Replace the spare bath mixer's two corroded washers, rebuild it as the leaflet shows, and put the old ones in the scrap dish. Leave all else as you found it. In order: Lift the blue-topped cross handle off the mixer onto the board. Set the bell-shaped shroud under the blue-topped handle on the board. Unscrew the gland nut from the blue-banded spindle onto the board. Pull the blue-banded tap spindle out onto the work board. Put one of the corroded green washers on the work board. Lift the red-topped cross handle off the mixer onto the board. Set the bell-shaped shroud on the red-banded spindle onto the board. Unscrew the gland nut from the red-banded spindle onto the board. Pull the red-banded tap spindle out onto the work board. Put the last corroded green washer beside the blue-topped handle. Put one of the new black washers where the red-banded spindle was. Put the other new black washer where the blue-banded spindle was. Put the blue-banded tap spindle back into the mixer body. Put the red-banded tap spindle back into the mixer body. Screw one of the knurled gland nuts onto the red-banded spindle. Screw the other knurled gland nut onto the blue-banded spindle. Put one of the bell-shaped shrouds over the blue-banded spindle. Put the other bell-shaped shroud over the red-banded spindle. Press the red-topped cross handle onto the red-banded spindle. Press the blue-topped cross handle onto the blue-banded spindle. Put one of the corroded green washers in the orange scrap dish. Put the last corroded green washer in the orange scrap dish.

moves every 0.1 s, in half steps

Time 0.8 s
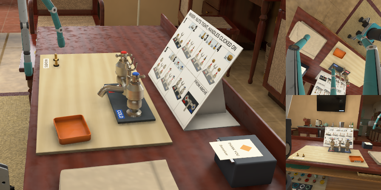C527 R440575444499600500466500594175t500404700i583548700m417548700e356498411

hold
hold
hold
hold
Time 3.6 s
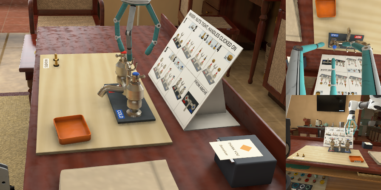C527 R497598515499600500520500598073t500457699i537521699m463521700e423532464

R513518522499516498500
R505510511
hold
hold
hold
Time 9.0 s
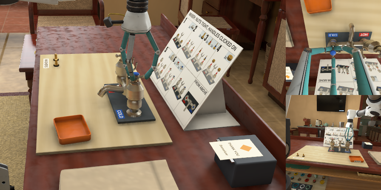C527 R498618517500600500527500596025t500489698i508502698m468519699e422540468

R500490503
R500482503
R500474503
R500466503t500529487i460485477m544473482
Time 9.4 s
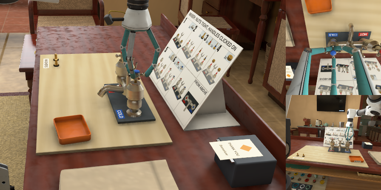C527 R498615516500600500527500596025t500490698i508502698m468520699e422540468

Rt500525489i463488481m539473485
Rt500528487i459486478m543471482
R498498501t500525490i463488481m540474485
Rt500517494i471492487m533480490
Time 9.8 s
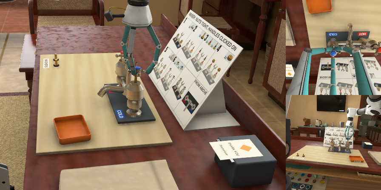C527 R499613517500600500527500596025t500491697i507505698m465518699e422539468

Rm535482489
Rt500513496i475492489m533486491
R497492502t500510497i480495492m529489493
R492484503500498500500t500507498i483497493m525491494
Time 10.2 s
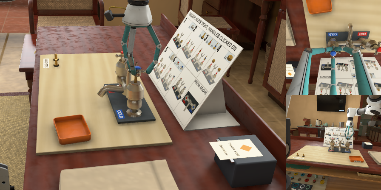C527 R499613517500600500527500596026t500490698i507505698m465519700e423539468

R475470506500488500500t500505499i485498495m521492495
R451464510500478500500t500503500i487499496m519492496
R415474518500472500500m518491496
R388496525500470500500m519491496
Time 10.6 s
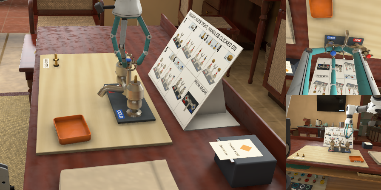C527 R489608519501600500514499599028t500489699i508505699m466520700e420537463

R372520530498468501500t500505498i485498495
R370536531498468501500
R373548531500468503500t499504498i486499495
R376556529501468502500
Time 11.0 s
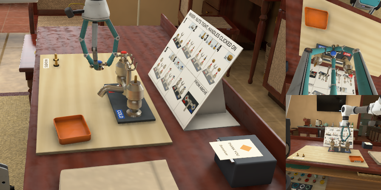C527 R466614524501600500494500600028t500489698i508505699m466520700e414540453

R378562528501468502500t499503499
R382568527501468502500i487499496m518492496
R389578527501470502500
R395586525501470502500t499503499
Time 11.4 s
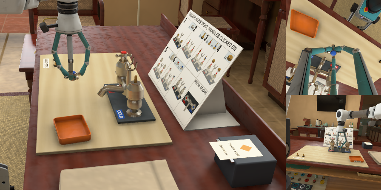C527 R446627528501600500475500597028t500489698i508505699m466521700e408545448

R410592522500468500500t499503499
R427594518498468501500t499503499i487499496
R452584512500468500500t499503499m517491496e492524506
R473570507500470500500t499503499
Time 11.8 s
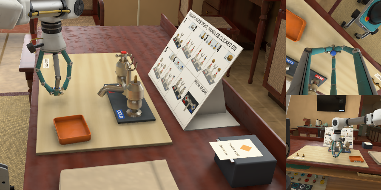C527 R434643531500600500456500590028t500489698i509505699m466521700e405551449

R488548504500480500500t499503499
R494532502500490500500i490500497m513493497
Rt500501500i497500499m504498499
Rt500499500i501500500m500501500
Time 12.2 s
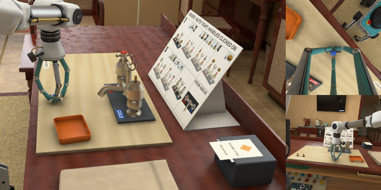C527 R433648531500600500450500587029t500488698i509505699m465521699e405553450

R498502501i501501500m499501500
Rt500498500i502501500m499501500
Rt500497500i502502500m498501500
Rt500492500i506504500m496502500
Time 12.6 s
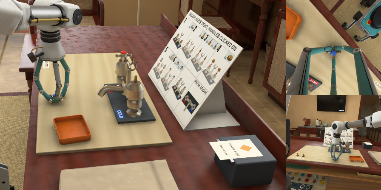C527 R433648531500600500450500587034t500485698i512506699m464522700e405553450

Rt500483501i516510500m491505500
Rt500478501i520512500m487507500
Rt500479501i520512500m486507500
Ri512507500m492504500
